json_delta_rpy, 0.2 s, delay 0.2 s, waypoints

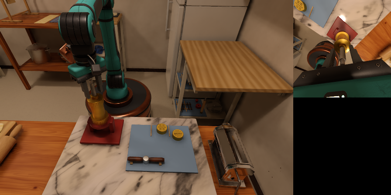R 700 1 260, 0 -1 -100, 70 -72 0, 44. Camera 1192 154 628, -77 7 -64, 8 100 1

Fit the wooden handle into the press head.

{"arm": {"position": {"x": 21.6, "y": 18.3, "z": 60.0}, "rotation": {"roll": 0.2, "pitch": -0.2, "yaw": 4.9}}}
